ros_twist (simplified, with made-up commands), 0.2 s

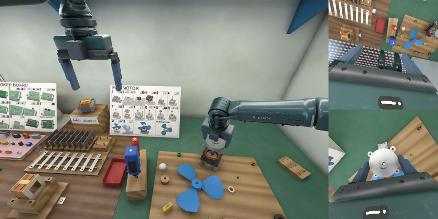R 555 -195 156, 29 -19 -94, -52 -86 2, 79. L 459 205 440, 0 0 -100, 0 -100 0, 110. Base. Camera 119 4 587, 84 4 -54, 5 -100 0

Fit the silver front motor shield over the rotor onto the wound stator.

right_twist: {linear: {x: 0.000, y: 0.002, z: -0.020}, angular: {x: 0.00, y: 0.00, z: 0.00}}
right_gripper: {position: 0.071}
left_twist: {linear: {x: 0.000, y: 0.000, z: 0.000}, angular: {x: 0.00, y: 0.00, z: 0.00}}
left_gripper: {position: 0.110}
cmd_vel: {linear: {x: 0.000, y: 0.000}, angular: {z: 0.00}}
